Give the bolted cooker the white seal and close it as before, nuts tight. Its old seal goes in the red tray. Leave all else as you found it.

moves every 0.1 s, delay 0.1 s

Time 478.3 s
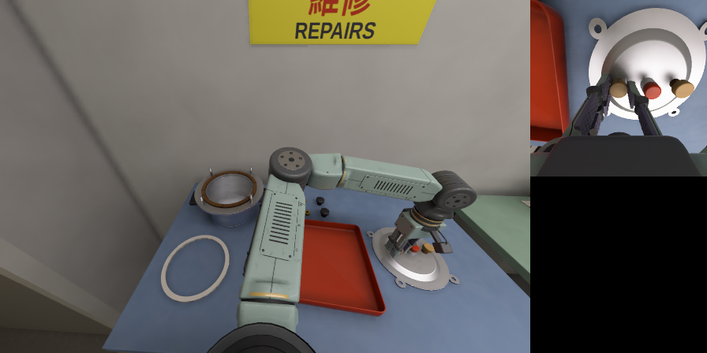C538 R604629325501600500600499507027e514562334

R499502500500500501509
hold
R500500499500500501500
R501494499
R501484500
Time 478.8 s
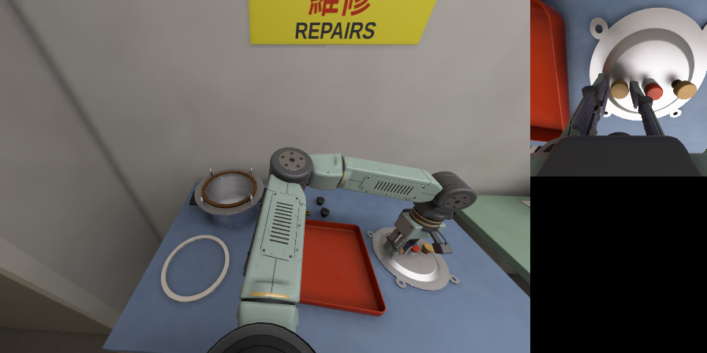C538 R604630325500600500600500507036e514563334

R500470500500498500487
R499456500500494500500
R498445501500490500500
R494439502500486500500
R488438502500484500500
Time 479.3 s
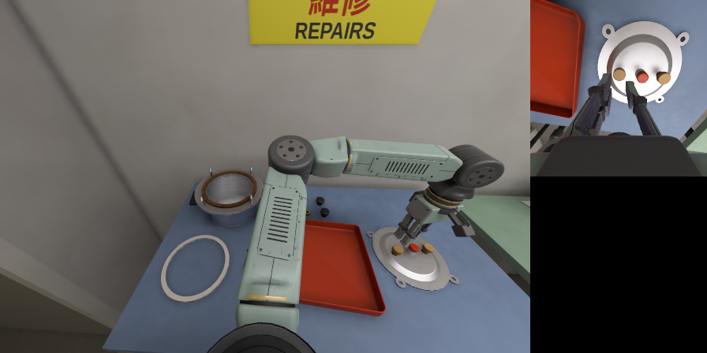C538 R603610326500600500599500517023e514554331

R480444503500483500500e485482495
R471457506500484501500e477489498
R463473508500483501500
R453488510500483501500
R443496511499483500500
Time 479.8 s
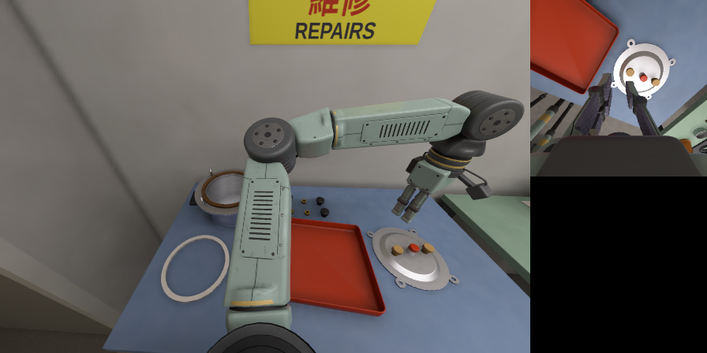C538 R590587328500600501589500545023e503544328

R437499513499484500500
R434501513500484501500
R433501513500483501500
R434500513499483501500
R433500514499483501500
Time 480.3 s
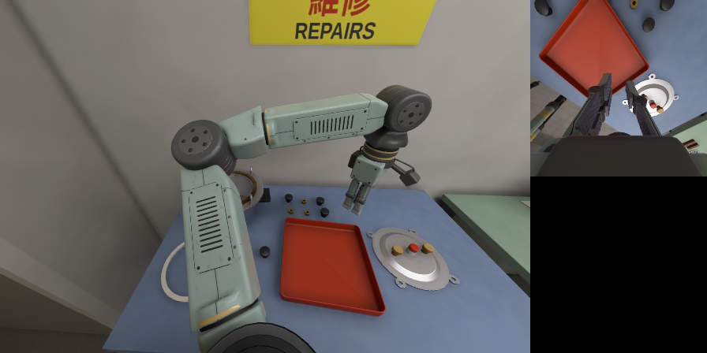C538 R557586334501600501572499570023e472543324

R433501514500484501500
R434501513500484500500
R434501513500484500500
R432501513499483501500e456500460
R435500513499484501500e463498460
